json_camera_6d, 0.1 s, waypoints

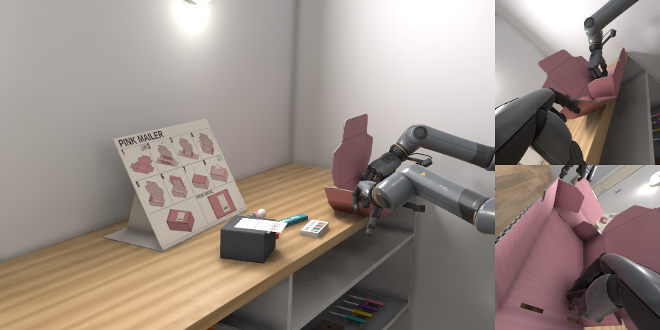R 410 89 2077, -31 85 43, -77 4 -64, 0, tips 16 40 123, 24 55 124, 6 52 125, -13 51 121. L 317 129 1729, -24 69 68, 1 70 -71, 76, tips 18 24 117, 28 -96 125, 6 -40 65, -12 -40 100. Base. Camera 1406, 2 -98 -22
{"right": {"position": [0.410, 0.089, 2.077], "rotation": [0.564, 0.525, -0.638, -0.765, 0.042, -0.642], "gripper": 0.000, "thumb": [0.016, 0.040, 0.123], "index": [0.024, 0.055, 0.124], "middle": [0.006, 0.052, 0.125], "ring": [-0.013, 0.051, 0.121]}, "left": {"position": [0.317, 0.129, 1.729], "rotation": [0.971, 0.166, 0.172, 0.006, 0.702, -0.712], "gripper": 0.076, "thumb": [0.018, 0.024, 0.117], "index": [0.028, -0.096, 0.125], "middle": [0.006, -0.040, 0.065], "ring": [-0.012, -0.040, 0.100]}, "base": [0.000, 0.000, 0.000]}

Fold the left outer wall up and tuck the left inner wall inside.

{"right": {"position": [0.411, 0.100, 2.080], "rotation": [0.584, 0.508, -0.634, -0.756, 0.056, -0.652], "gripper": 0.000, "thumb": [0.019, 0.058, 0.116], "index": [0.023, 0.046, 0.121], "middle": [0.006, 0.046, 0.122], "ring": [-0.013, 0.050, 0.120]}, "left": {"position": [0.331, 0.102, 1.745], "rotation": [0.980, 0.076, 0.182, 0.086, 0.665, -0.742], "gripper": 0.075, "thumb": [0.018, 0.024, 0.117], "index": [0.028, -0.096, 0.125], "middle": [0.006, -0.040, 0.065], "ring": [-0.012, -0.041, 0.102]}, "base": [0.000, 0.000, 0.000]}
